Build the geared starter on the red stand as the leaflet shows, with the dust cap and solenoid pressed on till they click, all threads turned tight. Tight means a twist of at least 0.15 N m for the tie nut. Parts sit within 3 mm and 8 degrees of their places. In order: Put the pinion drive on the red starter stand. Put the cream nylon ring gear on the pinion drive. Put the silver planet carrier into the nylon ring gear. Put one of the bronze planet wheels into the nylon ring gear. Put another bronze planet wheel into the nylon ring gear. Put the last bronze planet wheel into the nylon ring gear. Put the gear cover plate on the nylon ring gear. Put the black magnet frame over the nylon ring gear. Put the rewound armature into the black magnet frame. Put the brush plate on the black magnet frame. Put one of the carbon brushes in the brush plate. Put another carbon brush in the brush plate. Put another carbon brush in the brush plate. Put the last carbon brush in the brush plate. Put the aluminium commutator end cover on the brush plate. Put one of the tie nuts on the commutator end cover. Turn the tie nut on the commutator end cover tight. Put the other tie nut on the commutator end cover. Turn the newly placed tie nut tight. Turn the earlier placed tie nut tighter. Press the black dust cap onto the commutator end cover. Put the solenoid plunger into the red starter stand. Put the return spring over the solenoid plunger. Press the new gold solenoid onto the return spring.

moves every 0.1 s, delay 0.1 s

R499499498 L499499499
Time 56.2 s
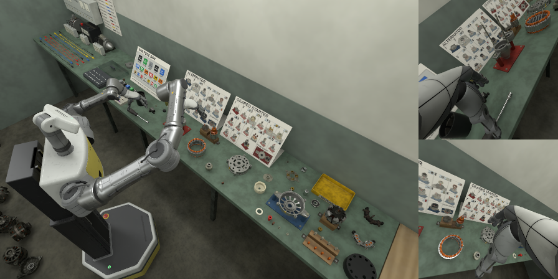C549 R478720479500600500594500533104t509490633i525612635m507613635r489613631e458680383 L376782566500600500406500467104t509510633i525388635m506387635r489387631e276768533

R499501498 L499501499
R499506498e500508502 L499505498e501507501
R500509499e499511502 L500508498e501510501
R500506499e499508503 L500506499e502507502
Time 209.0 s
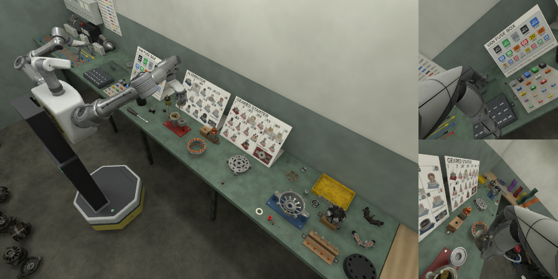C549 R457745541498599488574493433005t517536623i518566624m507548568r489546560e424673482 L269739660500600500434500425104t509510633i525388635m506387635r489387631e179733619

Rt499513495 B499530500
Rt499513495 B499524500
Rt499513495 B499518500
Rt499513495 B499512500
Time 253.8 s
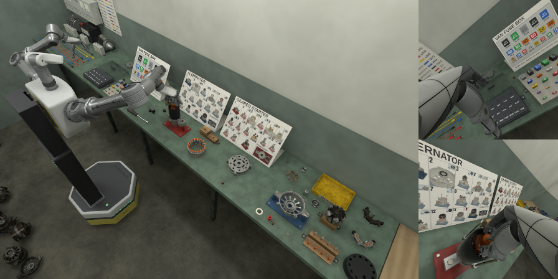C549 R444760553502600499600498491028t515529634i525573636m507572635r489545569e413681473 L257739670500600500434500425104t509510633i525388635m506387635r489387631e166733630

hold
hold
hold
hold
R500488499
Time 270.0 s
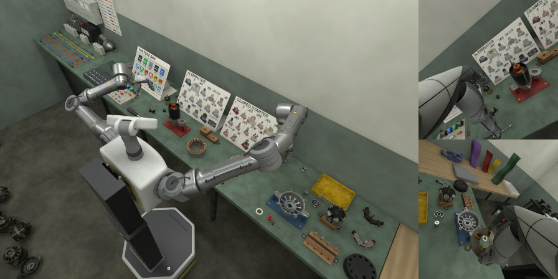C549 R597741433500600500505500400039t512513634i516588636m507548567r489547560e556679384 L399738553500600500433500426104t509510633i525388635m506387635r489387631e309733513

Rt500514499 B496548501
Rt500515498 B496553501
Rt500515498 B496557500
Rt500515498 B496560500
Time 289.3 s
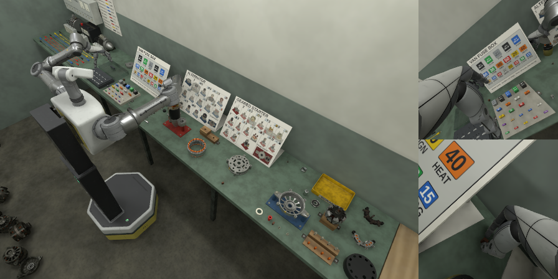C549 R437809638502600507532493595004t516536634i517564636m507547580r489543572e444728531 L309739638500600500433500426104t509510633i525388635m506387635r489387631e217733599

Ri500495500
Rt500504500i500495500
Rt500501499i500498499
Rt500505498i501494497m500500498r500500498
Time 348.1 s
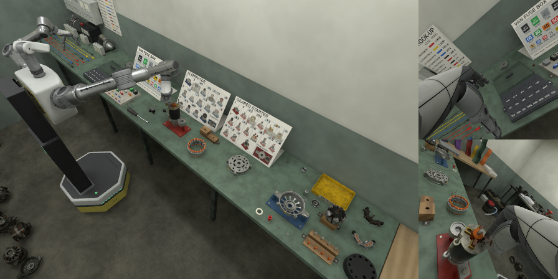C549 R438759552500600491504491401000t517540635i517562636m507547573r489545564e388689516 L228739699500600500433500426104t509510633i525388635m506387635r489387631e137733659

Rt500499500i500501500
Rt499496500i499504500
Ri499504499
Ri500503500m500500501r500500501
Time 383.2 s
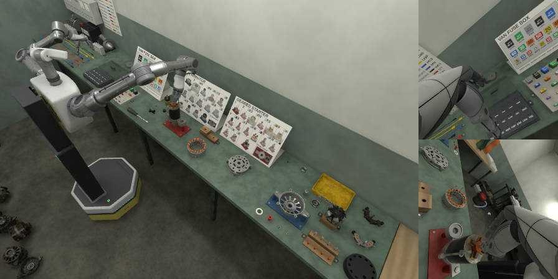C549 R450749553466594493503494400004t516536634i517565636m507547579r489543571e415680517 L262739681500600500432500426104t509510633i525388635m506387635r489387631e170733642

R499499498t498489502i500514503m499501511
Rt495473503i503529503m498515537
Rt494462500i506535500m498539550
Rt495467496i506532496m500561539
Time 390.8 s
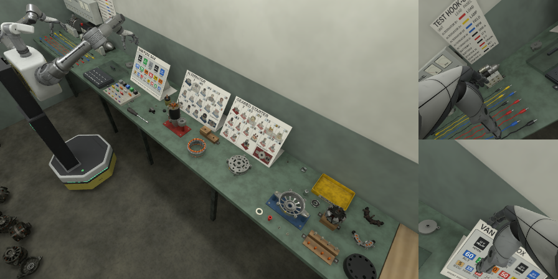C549 R343737705500600500571500571092t510497634i526605636m507605635r489544572e329673598 L178739758500600500432500426104t509510633i525388635m506387635r489387631e089733716

B501556500
B501553500
B500549500
B500545500
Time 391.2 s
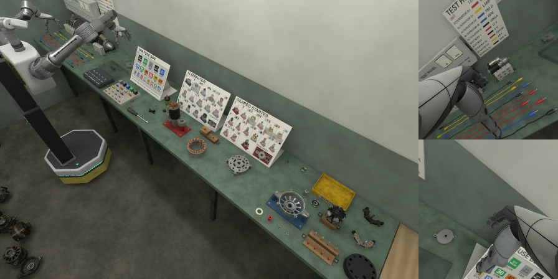C549 R325737722500600500571500571092t510497634i526605636m507605635r489544572e310673615 L160739774500600500432500426104t509510633i525388635m506387635r489387631e070732734

B500539500
B500533500
B500528501
B500522500
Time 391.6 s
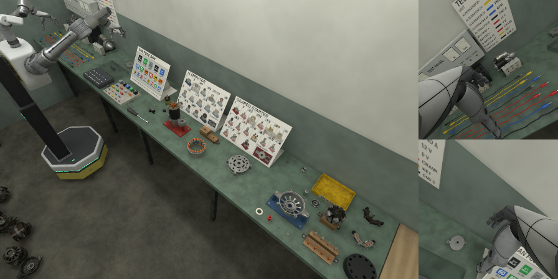C549 R311737734501600500571499571092t510497634i526605636m507605635r489544572e295673629 L146739786500600500433500426104t509510633i525388635m506387635r489387631e055732747

B500516500
B500510500
hold
hold
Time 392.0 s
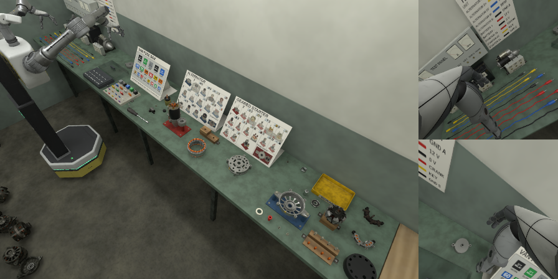C549 R308737738501600500571499571092t510497634i526605636m507605635r489544572e292673632 L143739790500600500433500426104t509510633i525388635m506387635r489387631e051732751

hold
hold
hold
hold
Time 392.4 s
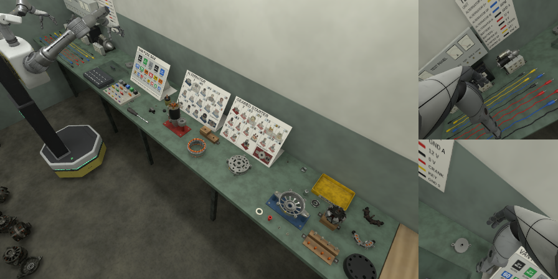C549 R308737737500600500571500571092t510497634i526605636m507605635r489544572e292673632 L143739789500600500433500426104t509510633i525388635m506387635r489387631e051733751

hold
hold
R501501498
R502511501
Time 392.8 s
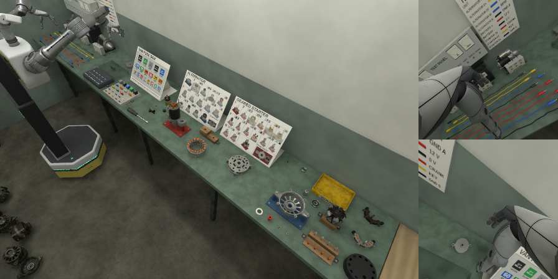C549 R308737737500600500571499571092t510497634i526605636m507605635r489544572e292673632 L143739789500600500433500426104t509510633i525388635m506387635r489387631e051733751

R503522504
R504533506500499500500
R506541507
R507546508
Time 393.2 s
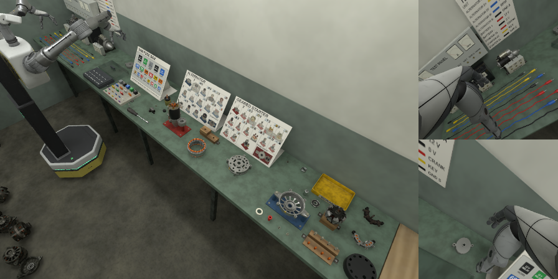C549 R309748740500600500570500571092t510497634i526605636m507605635r489544572e293677635 L143739790500600500433500426104t509510633i525388635m506387635r489387631e051733751

R507548508500499500500e504523520
R507548509e504525519
R507549509501499500500e504527520
R506549509
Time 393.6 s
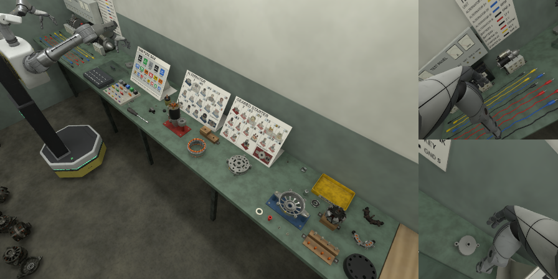C549 R313770745500600499569501572092t510497634i526605636m507605635r489544572e295687643 L143739790500600500433500426104t509510633i525388635m506387635r489387631e051733751

R507548509
R507544508501499500500
R505539507
R504530505
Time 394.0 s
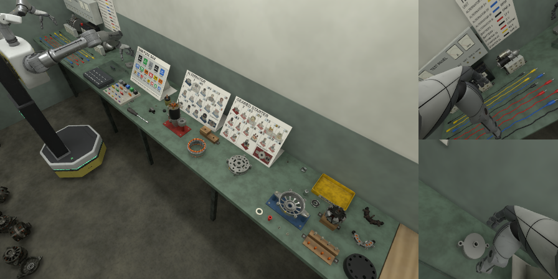C549 R316790749499600499568501573092t510497634i526605636m507605635r489544572e297700651 L143739790500600500433500426104t509510633i525388635m506387635r489387631e051733751

R503521503
R501510501
hold
hold
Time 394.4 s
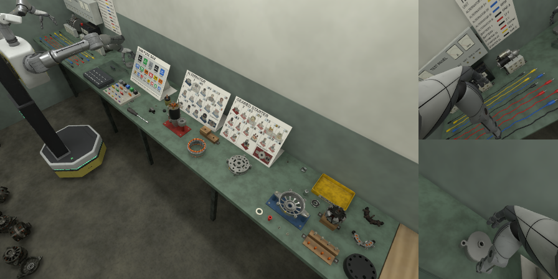C549 R317798751499600500568500573092t510497634i526605636m507605635r489544572e297707655 L143739790500600500433500426104t509510633i525388635m506387635r489387631e051733751

hold
hold
R500506498
R500514498500499499500
R500516499
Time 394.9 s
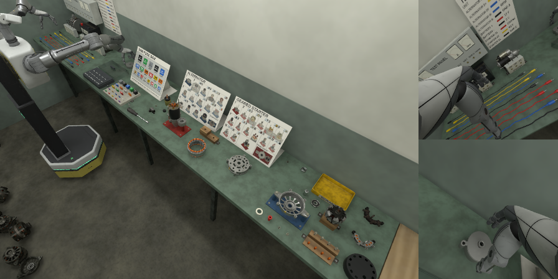C549 R317800751500600500568500573092t510497634i526605636m507605635r489544572e296708655 L143739789500600500433500426104t509510633i525388635m506387635r489387631e051733751

R500514499
R500513498
R500512498
R499507498
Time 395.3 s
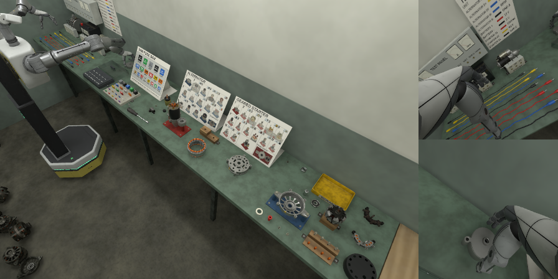C549 R317806751500600500568500574092t510497634i526605636m507605635r489544572e296711657 L143739790500600500433500426104t509510633i525388635m506387635r489387631e051733751

R499502499
R500499499
Rt500502500m500498500
Rt501505500i500496500m500495500
Rt501505500m500495500
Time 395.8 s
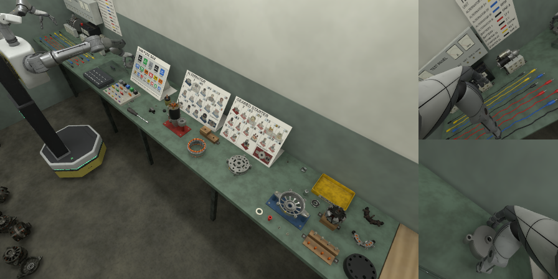C549 R317808751501600500568500574092t510497634i526605636m507605635r489544572e296713657 L143739789500600500433500426104t509510633i525388635m506387635r489387631e051733751

Rt501505500m500495500
Rt501505500i500497499m500495500
Rt500502500m500495500
Rt500499500i500496500m500495500
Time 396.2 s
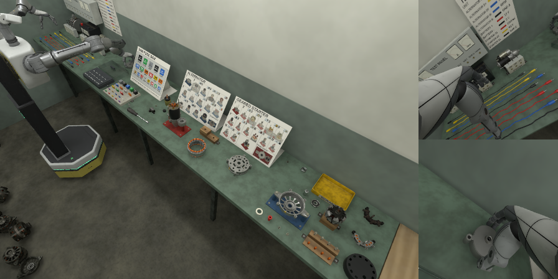C549 R317808751501600500568500574078t511504634i526600635m506597635r489544572e296713657 L143739789500600500433500426104t509510633i525388635m506387635r489387631e051733751

Rt500499500i500494500m500499500
Ri500494500
Ri500495500m500501500
Rt500505500i500498500m500498500
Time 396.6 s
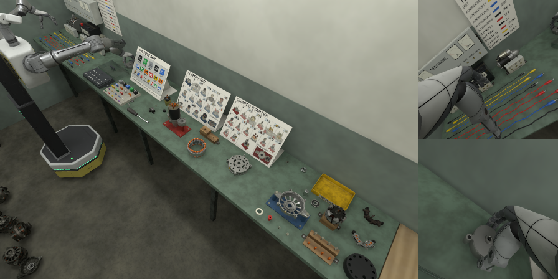C549 R317808751501600500568500574076t511503634i526593635m506596635r489544572e296713657 L143739790500600500433500426104t509510633i525388635m506387635r489387631e051733751

Rt501514500i500495500m500494499r500500498
Rt501522500i499491500m500490499r500500497
Rt501523499i499488500m500489499r500500497
Rt501524499i499486500m500488499r500500497
Rt501523498r500500497
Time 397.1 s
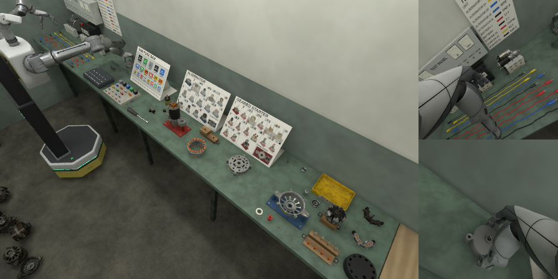C549 R317808751501600500568500574071t511506634i526593635m506594635r489544568e296713657 L143739789500600500433500426104t509510633i525388635m506387635r489387631e051733751

Rt501524498r500500497
Rt501524498r500501497
Rt501524498r500501497
Rt501524498r500501497
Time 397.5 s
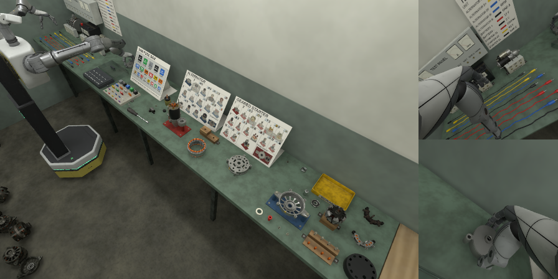C549 R317808751501600500568500574071t511506634i526593636m506593635r489544564e296712657 L143739789500600500433500426104t509510633i525388635m506387635r489387631e051733751

Rt501524498r500501497
R499497499t501524498
R499486499t501524498r500501498
R500472498t501524498r500501499
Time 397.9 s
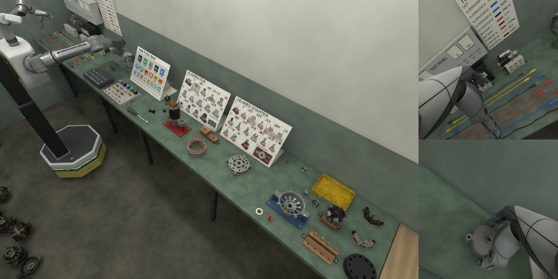C549 R317806751501600500568500574071t511506634i526593636m506593635r489546561e296711657 L143739790500600500433500426104t509510633i525388635m506387635r489387631e051733751

R500459498t501524498
R500451498t501524498e499475492
R500447496500502500500t501524498i498487499e498473491
R501446493500504500500t501524498e498473489
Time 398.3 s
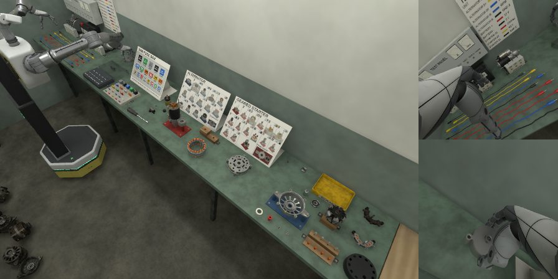C549 R317790751501600500568499573071t511506634i526593636m506593635r489546560e296703653 L143739789500600500433500426104t509510633i525388635m506387635r489387631e051733751

R504449486500508501500t501524498e497472487
R506454479500513501500t501524498
R507463474499517500500t501524498
R508473472499518500500t501524498
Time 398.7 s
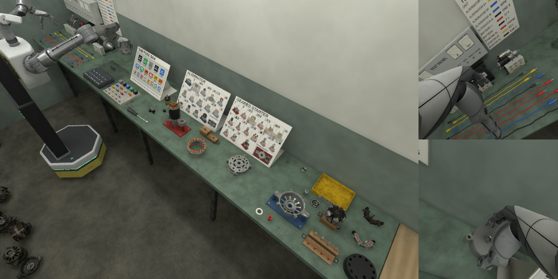C549 R319769744501600501578499562071t511506634i526593635m506593635r489546560e295689646 L143739789500600500433500426104t509510633i525388635m506387635r489387631e051733751

R508481472499519500500t501524498
R508485472499519500500t501524498
R508488472499519500500t501524498
R508490471499519500500t501524498
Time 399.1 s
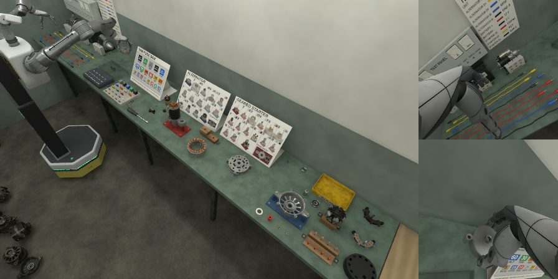C549 R322761732501600501593499538071t511506634i526593635m506593635r489546560e293681640 L143739790500600500433500426104t509510633i525388635m506387635r489387631e051733751

R508490471499519500500t501524498
R508490472499519500500t500524498
R508491471499519501500t500524498
R508490471500519500500t500524498
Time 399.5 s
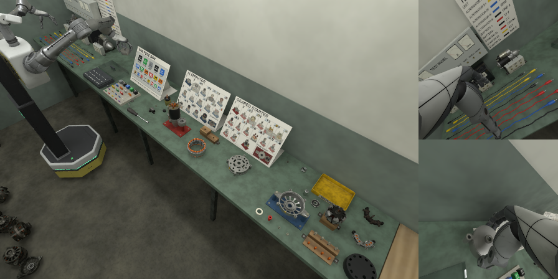C549 R325757720500600500599500510071t511506634i526593635m506593635r489546560e292676636 L143739789500600500433500426104t509510633i525388635m506387635r489387631e051733751

R508490471499519500500t500524498e497492495
R508491471499519500500t500524498e497493496
R508490472499519500500t500524498e498495495
R508491471499519500500t500524498
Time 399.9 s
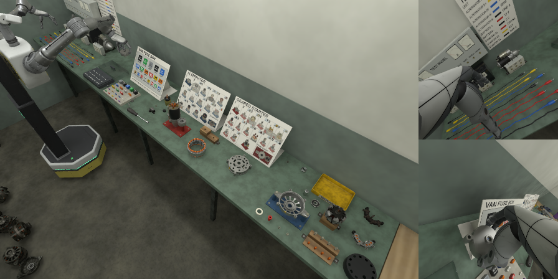C549 R328753709500600500598500482071t511506634i526593635m506593635r489546560e291672632 L143739789500600500433500426104t509510633i525388635m506387635r489387631e051733751

R508490471499519500500t500524498
R509490471499519500500t500524498
R508491472500519500500t500524498
R508491471500519500500t500524498
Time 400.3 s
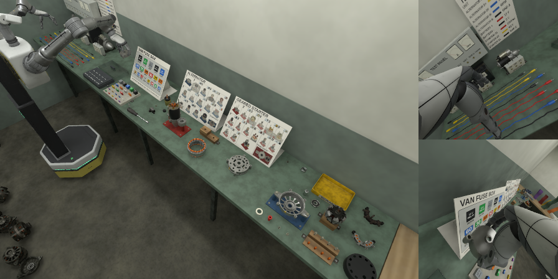C549 R332749697500600500589500455071t511506634i526593635m506593635r489546560e291671628 L143739789500600500433500426104t509510633i525388635m506387635r489387631e051733751

R508490471499519500500t500524498m501489498e506506490
R508490471499518500500t500524498
R509491471499519500500t500524498
R508491471499519500500t500524498
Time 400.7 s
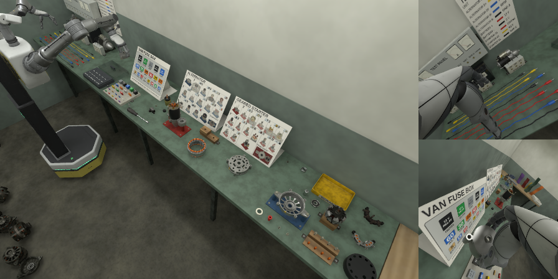C549 R335745685500600500573500432071t511506634i526592635m507593635r489546560e293671622 L143739789500600500433500426104t509510633i525388635m506387635r489387631e051733751

R508491472500519500500t500524498
R508491473500518500500t500524498
R507492475499516500500t500524498
R505493479499513500500t500524498
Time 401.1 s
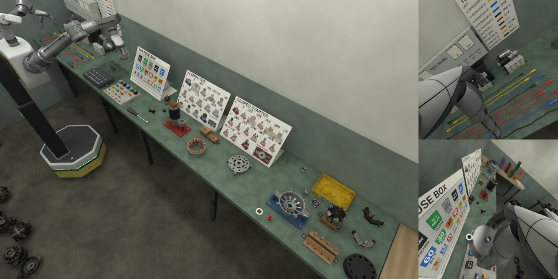C549 R338741673500600500551500414071t511506634i526592635m507593635r489546560e294672617 L143739789500600500433500426104t509510633i525388635m506387635r489387631e051733751

R504494485500510500500t500524498
R502495489500507500500t500524498
R501497494t500524498
R500499497499501500500t500524498
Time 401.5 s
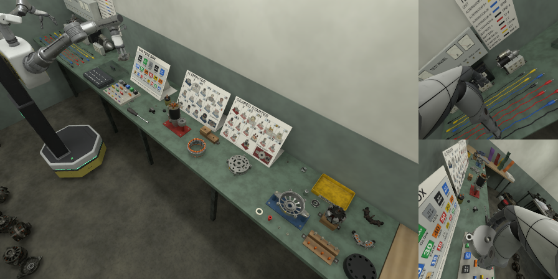C549 R340739667500600500539500408071t511506634i526592635m507593635r489546560e294672614 L143739789500600500433500426104t509510633i525388635m506387635r489387631e051733751

Rt500524498
Rt500524498
Rt500524498
Rt500524498
Rt500524498 B500498500
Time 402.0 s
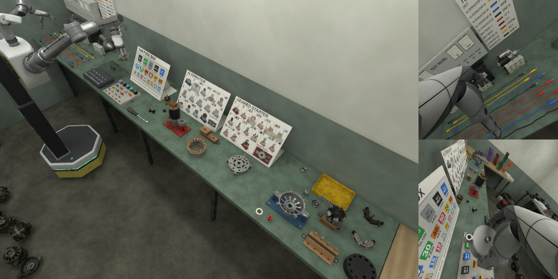C549 R340739667500600499539499408071t511506634i526592635m507593635r489546560e294672615 L143739789500600500433500426104t509510633i525388635m506387635r489387631e051733751

Rt500524498 B499494500
Rt500524498 B499487500
Rt500524498 B498479500
R502500496501500501500t500524498 B497472501
